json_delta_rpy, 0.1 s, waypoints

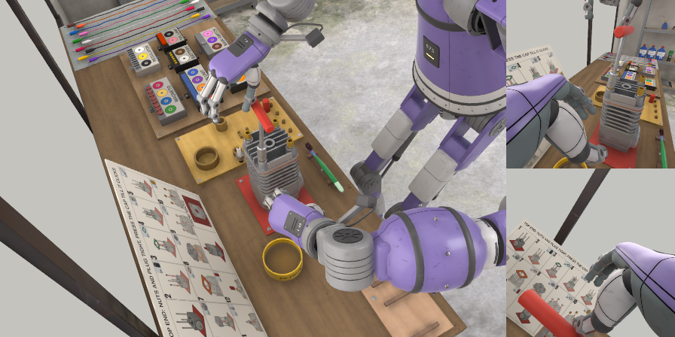R 536 10 352, 31 5 -95, 94 14 31, 56, tips 15 11 124, 24 83 125, 6 83 125, -10 40 66. L 488 178 215, -40 -48 -78, -64 76 -14, 49, tips 15 -15 124, 24 -78 126, 6 -79 125, -10 -41 66. Base. Camera 678 537 891, -18 -57 -80, -89 43 -11

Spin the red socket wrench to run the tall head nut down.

{"right": {"position": {"x": -34.0, "y": 13.7, "z": -1.0}, "rotation": {"roll": 0.0, "pitch": 0.4, "yaw": 0.1}, "thumb": {"thumb_x": -0.8, "thumb_y": -0.7, "thumb_z": 0.0}, "index": {"index_x": 0.2, "index_y": -0.4, "index_z": 0.0}, "middle": {"middle_x": -0.1, "middle_y": -0.7, "middle_z": 0.1}, "ring": {"ring_x": -0.1, "ring_y": 0.5, "ring_z": -1.0}}, "left": {"position": {"x": -0.3, "y": 0.0, "z": 0.1}, "rotation": {"roll": 0.0, "pitch": 0.1, "yaw": 0.0}, "thumb": {"thumb_x": -0.4, "thumb_y": 0.5, "thumb_z": 0.1}, "middle": {"middle_x": 0.0, "middle_y": 0.0, "middle_z": 0.1}, "ring": {"ring_x": 0.0, "ring_y": -0.5, "ring_z": -1.5}}, "base": {"forward": 0.0, "left": 0.2, "turn_left": 0.0}}
